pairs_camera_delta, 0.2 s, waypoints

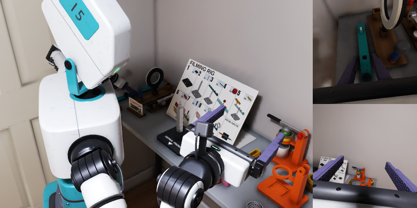R 197 45 746, 62 -36 70, 78 41 -47, 128. L -126 -66 1927, 57 41 72, 58 42 -70, 43. Base. Camera 976, -2 -85 -53

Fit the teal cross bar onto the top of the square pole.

R: position x=+1 y=+0 z=+0 | L: position x=-1 y=+0 z=+0 rotation rx=+0.5 ry=-0.3 rz=+0.1 grip=-43 | base forward=+0 left=+0 turn_left=-0.1
